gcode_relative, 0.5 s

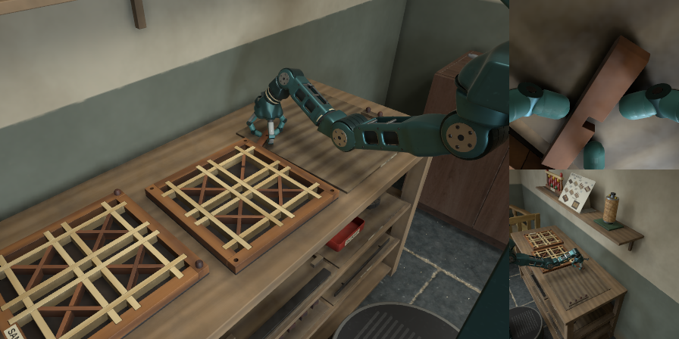R 699 -47 7, 0 1 -100, -92 -39 0, 45, tips 0 -31 136, 27 15 136, -27 16 136. Base. Camera -98 803 745, 57 -56 -60, -70 -71 0

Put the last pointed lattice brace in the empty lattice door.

G91 G1 X0.2 Y0.2 Z-0.5 A0.0 B0.0 C0.0 S19.6
M100 (thumb) 0.0 13.7 -0.4
M100 (index) -12.1 -7.1 -0.1
M100 (middle) 12.1 -7.1 -0.1
